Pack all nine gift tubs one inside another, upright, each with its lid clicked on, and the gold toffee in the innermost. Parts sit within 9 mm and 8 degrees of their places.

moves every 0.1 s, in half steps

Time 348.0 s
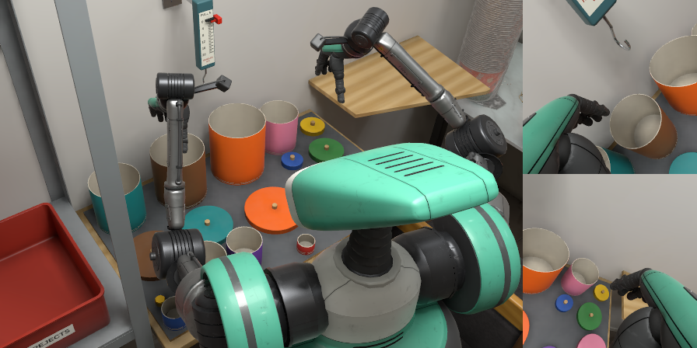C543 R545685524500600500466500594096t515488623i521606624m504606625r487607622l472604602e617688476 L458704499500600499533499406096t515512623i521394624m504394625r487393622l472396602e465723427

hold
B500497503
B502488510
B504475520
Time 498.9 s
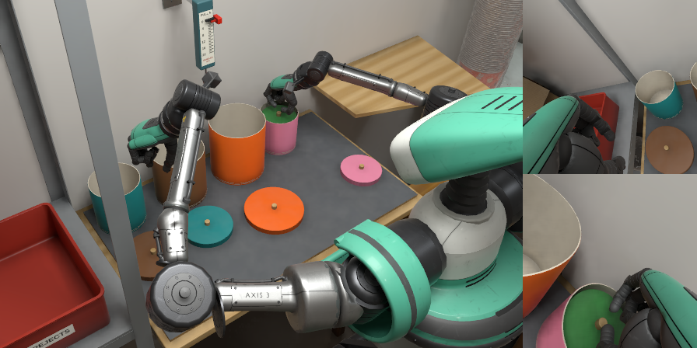C543 R518745579496600504424494564007t518531606i518563608m506543574r490540566l479539560e615701523 L454690456500600500594500465012t515472624i515435626m507456575r490460566l478461559e476678370

R502490499t500498500i500503500
R502476499
R511464496500504500500t500498500e515482505
R529458486500508500500e538478512
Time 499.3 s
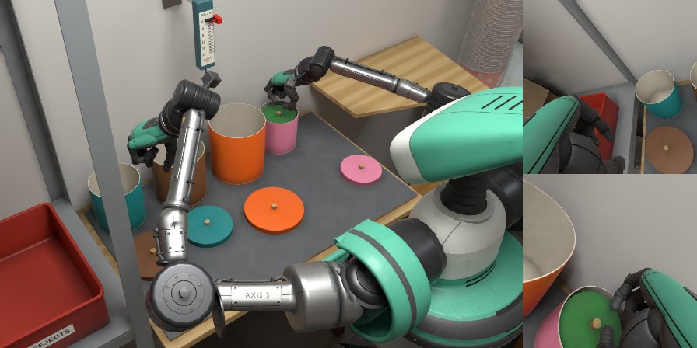C543 R520740578496600504425494566011t518529606i518566608m506543574r490540566l479539560e616699523 L454690457500600500594500465012t515472624i515435626m507456575r490460566l478461559e476678370

R555470474500514500500
R576502463498522501500
R588528456497526499500t500501500i500499500
R590540453499530498500t500505498i500496498m500500499r500500499l500500499
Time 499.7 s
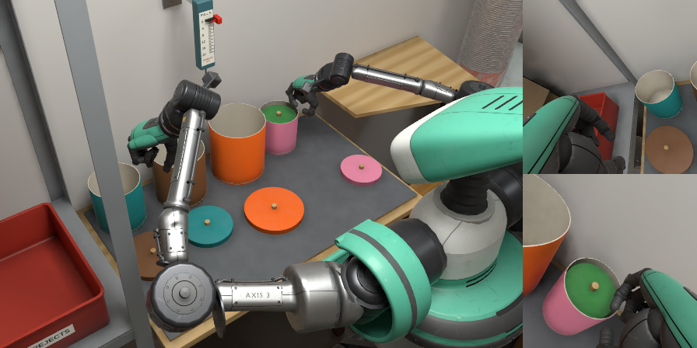C543 R535741570496600505436494577010t518529606i518566608m506543574r490540566l479539560e633699526 L454690456500600500594500465012t515472624i515435626m507456575r490460566l478461559e476678370

R590542453499532498500t500502499i500498499m500501500r499500500l501500500
R590544453497534499500t500505498i500496498m500500498r500500498l500500499
R590544453497534499500t500499501i500500501m500500501r500500501l500500501e574504487
R590546453499532498500t500501500i500498500m499500500r501500500l500500499e569502484
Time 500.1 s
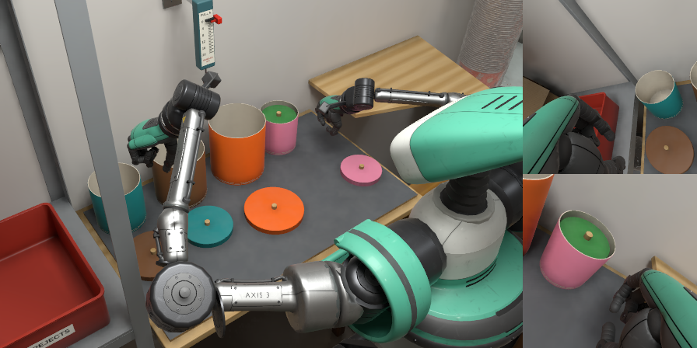C543 R554749561497600505456494590005t518532605i518563607m506543573r490540565l478539559e649701524 L454690456500600500594500465012t515472624i515435626m507456575r490460566l478461559e476678370

R590544453499532498500t500497501i500501501m500500502r500500501l500500501e562502482
R590546453497532499500t500498501
R584546455497528499500
R575550461499522498500
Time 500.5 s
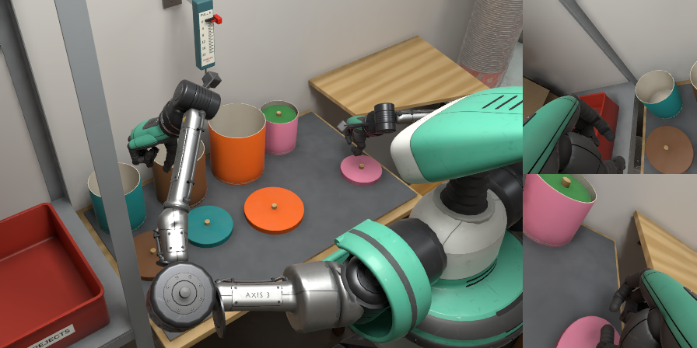C543 R571759552498600505476494597008t518530606i518563607m506543575r490540566l478539560e663702519 L454690456500600500594500465012t515472624i515435626m507456575r490460566l478461559e476678370

R557548469499516498500t500498500i500502500
R536542481499512498500
R518530491i499502500
R507516495
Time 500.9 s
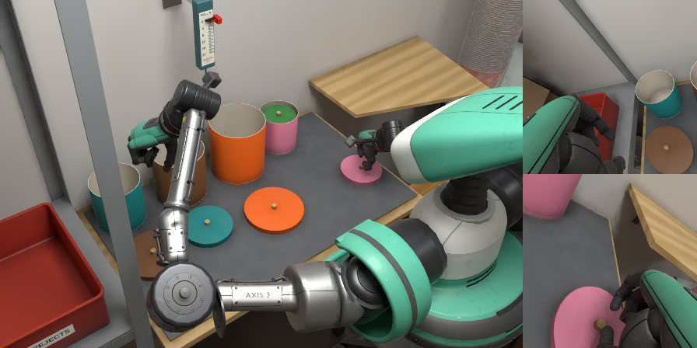C543 R578767548499600506483494598011t518529606i518565607m506543575r490540566l478539560e667703517 L454690456500600500594500465012t515472624i515435626m507456575r490460566l478461559e476678370

hold
hold
hold
R501510502
R501520504
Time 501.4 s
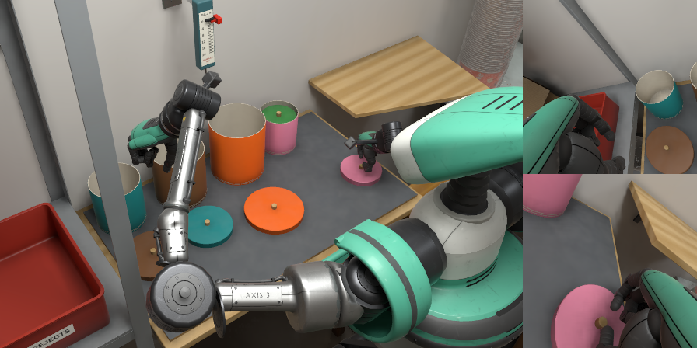C543 R578768548499600505482495598011t518529606i517566607m506543575r490540566l478539560e667704517 L454690456500600500594500465012t515472624i515435626m507456575r490460566l478461559e476678370

R501526504
R501522502
R500516500
R500512500
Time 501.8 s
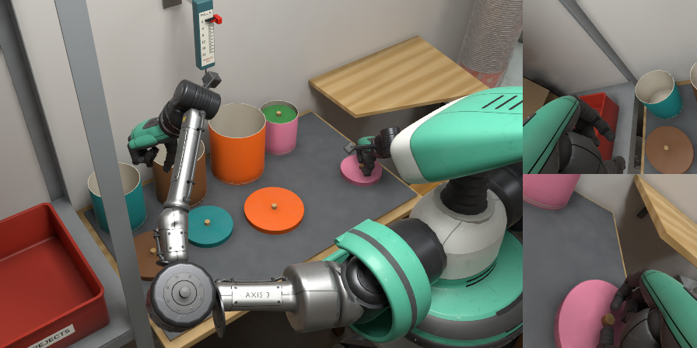C543 R578772549499600505482495598011t518529606i517566607m506543575r490540566l478539560e667705517 L454690456500600500594500465012t515472624i515435626m507456575r490460566l478461559e476678370

R500508500
hold
Rt500502500i500498500
Rt500504500i500495500
hold
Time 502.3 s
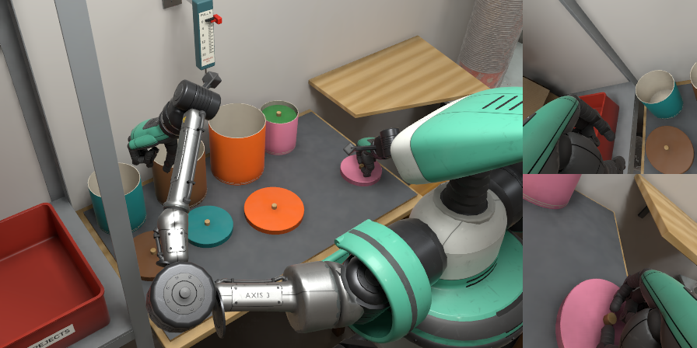C543 R578773549499600505482495598007t517531606i518563608m506543575r490540566l478539560e667706517 L454690456500600500594500465012t515472624i515435626m507456575r490460566l478461559e476678370

Ri500495500
Rt500502501i500495500
Rt500502501
Rt500497500i500495500
Rt501500499i501498499m500500499l501500499
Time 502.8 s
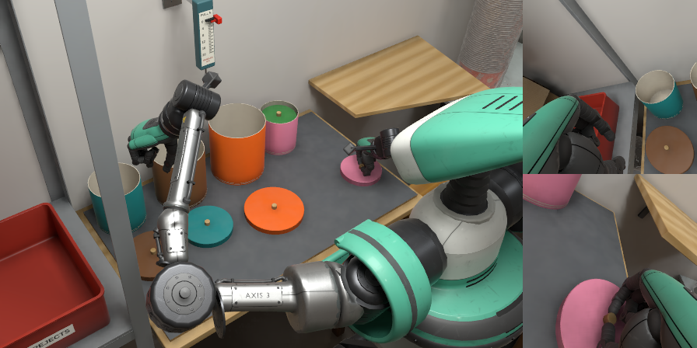C543 R578773549499600505482494598003t517533606i518558608m506543575r490540566l478539560e667706517 L454690456500600500594500465012t515472624i515435626m507456575r490460566l478461559e476678370

Rt501505497i501495496m500500497r500500498l501500498
Rt501511496i501492495r500500497l501500497
R499498498i501492495m500500497
R498484501t501510496i502490495m500500497r500500497l501500497
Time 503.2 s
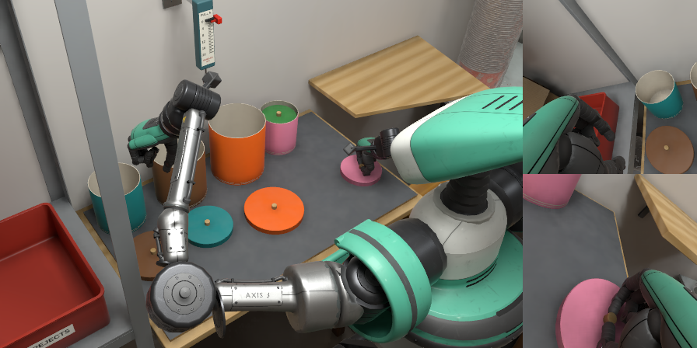C543 R578773549499600505482495598002t518534605i518558607m507543572r490540563l479539557e667706517 L454690456500600500594500465012t515472624i515435626m507456575r490460566l478461559e476678370

R493466505i502489495m500500497r500500497
R477444512m500500497l500500498
R459432521t501510495i502489494m500500497r500500497l500500498e468488518
R439424530e447488525
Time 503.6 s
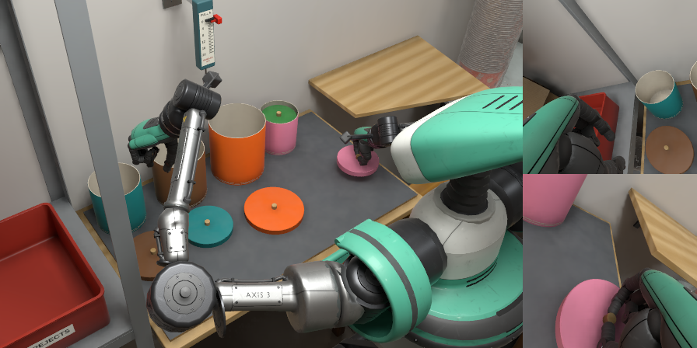C543 R574763551499600505482495598002t518534606i518558608m507543568r490540560l479539555e664704518 L454690456500600500594500465012t515472624i515435626m507456575r490460566l478461559e476678370

R426426537m500500497r500501497l500501498e432488528
R419428539
R415430541
R413432541m500501498r500501499l500501498
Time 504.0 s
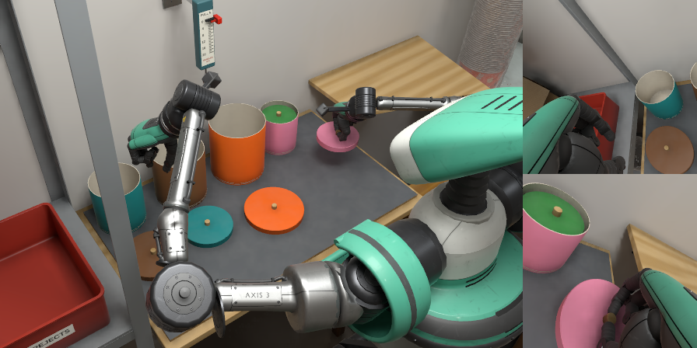C543 R558748559500600505482495598002t518534606i518558608m507543565r490541558l479540553e648702524 L454690457500600500594500465012t515472624i515435626m507456575r490460566l478461559e476678370

R413436541
R412440544
R410444545m500501499r499501499l500501500e403474501
R406452546e395470492
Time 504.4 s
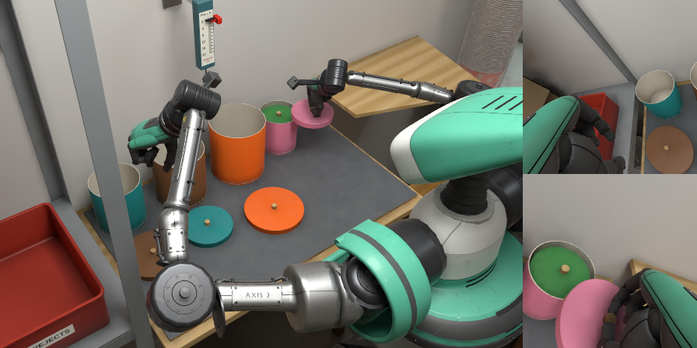C543 R539735568500600504482496598002t518534606i518558608m507545563r490542557l478541551e628698526 L454690456500600500594500465012t515472624i515435626m507456575r490460566l478461559e476678370

R404464547e391474481
R411496542e397488473
R426528537
R456546524
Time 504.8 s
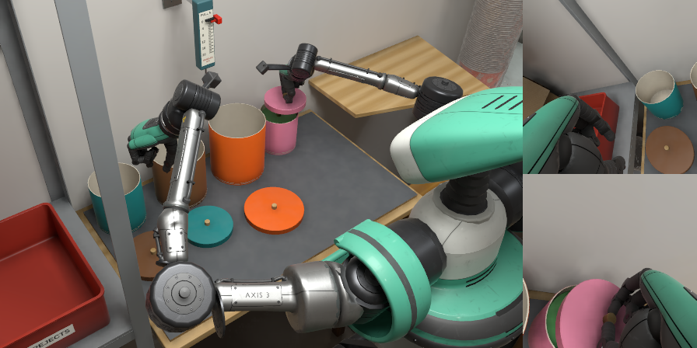C543 R521734577500600504482496598003t518534606i518558608m507545563r490542556l478542551e606695521 L454690456500600500594500465012t515472624i515435626m507456575r490460566l478461559e476678370

R483546512
R498530505
hold
hold
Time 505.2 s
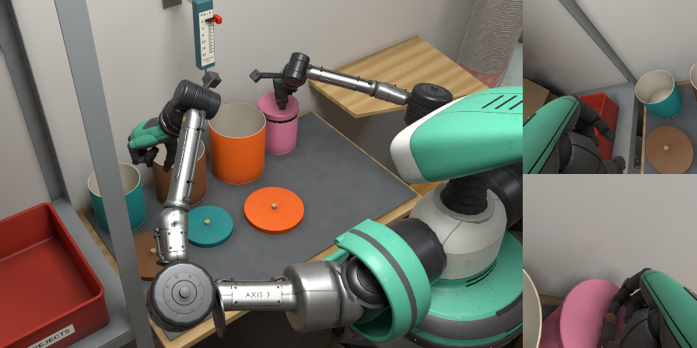C543 R518740578499600505482495598003t518534606i518558608m507545563r490542556l478542551e603697519 L454690457500600500594500465012t515472624i515435626m507456575r490460566l478461559e476678370

hold
hold
hold
R503500501
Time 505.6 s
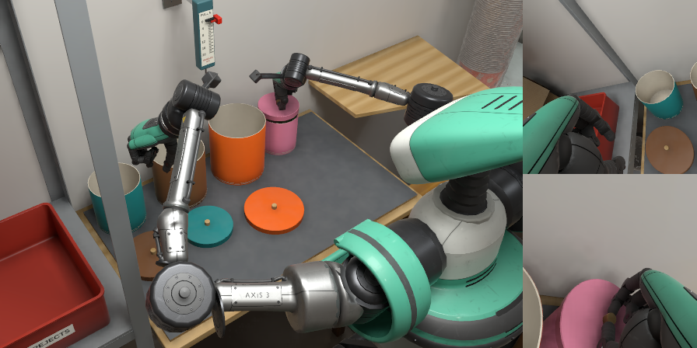C543 R518740578499600505482495598003t518534606i518558608m507545563r490542556l478542551e603697519 L454690456500600500594500465012t515472624i515435626m507456575r490460566l478461559e476678370

hold
hold
hold
R501508502
R501516502
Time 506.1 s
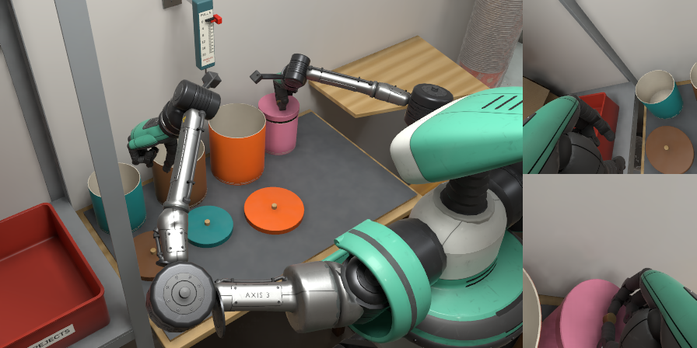C543 R519741579499600505482495598003t518534606i518558608m507545563r490542556l478542551e603698519 L454690456500600500594500465012t515472624i515435626m507456575r490460566l478461559e476678370

R503518501
R503516501
R502516499
R500518500
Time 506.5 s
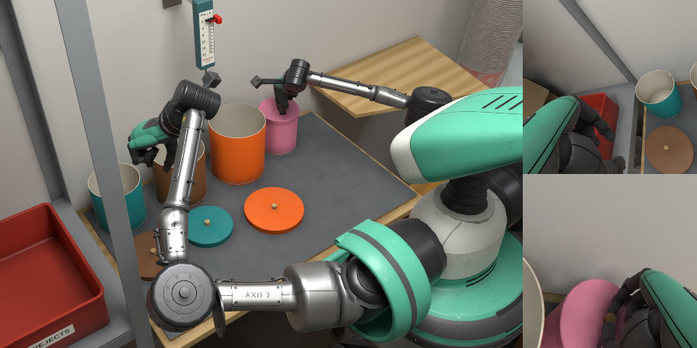C543 R519745579499600505482495598003t518534606i518558608m507545563r490542556l478542551e603699519 L454690456500600500594500465012t515472624i515435626m507456575r490460566l478461559e476678370

R500518500
R500518500
R500518500
R500524500
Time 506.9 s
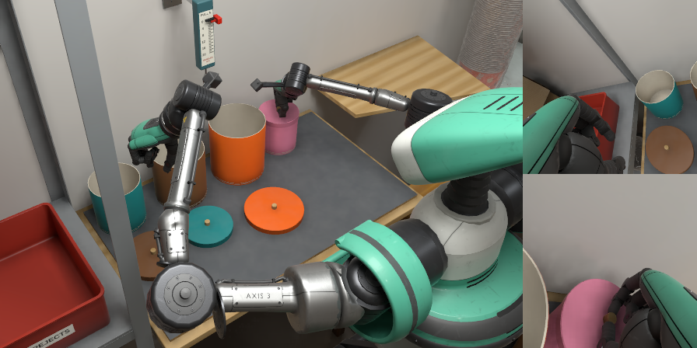C543 R519747579498600506482494598003t518534605i518558608m507545563r490542556l478542551e603701519 L454690456500600500594500465012t515472624i515435626m507456575r490460566l478461559e476678370

R500530500
R500534500
hold
R499532503
hold
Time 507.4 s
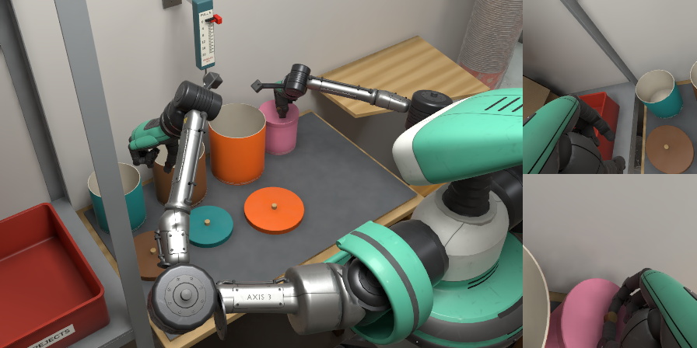C543 R519747579498600506483493598003t518534605i518559607m507545563r490542556l478542551e603701518 L454690456500600501594500465012t515472624i515435626m507456575r490460566l478461559e476678370

hold
R499526503
R499518503
R499510503
R499500503
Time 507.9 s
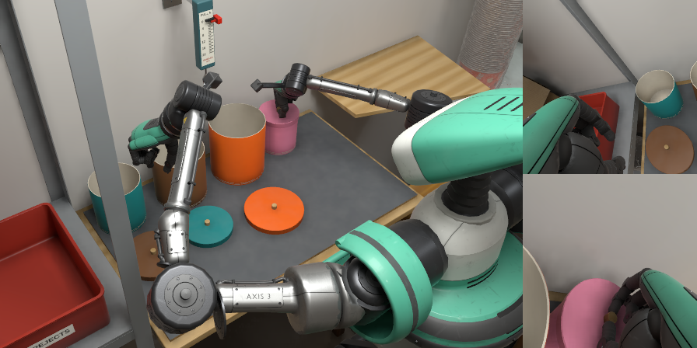C543 R519747579499600506482494598003t518534605i518558607m507545563r490542556l478542551e603701519 L454690456500600500594500465012t515472624i515435626m507456575r490460566l478461559e476678370

R500490500
R504480499
R514474493e523488511
R528476484e540488518
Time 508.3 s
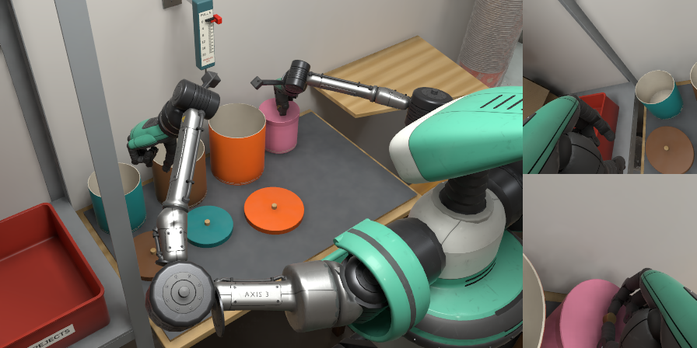C543 R520744578499600505482495598003t518534606i518558608m507545563r490542556l478542551e605700520 L454690457500600500594500465012t515472624i515435626m507456575r490460566l478461559e476678370

R544484474
R554490466
R558496460
R556498455
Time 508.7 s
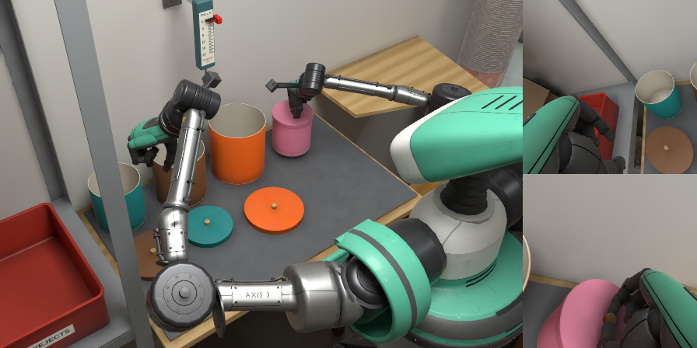C543 R530743572499600506482494598003t518534606i518558608m507545563r490542556l478542551e618700524 L454690457500600500594500465012t515472624i515435626m507456575r490460566l478461559e476678370

R543500449498502501500
R529500443
R510498437e518498502
R497500431
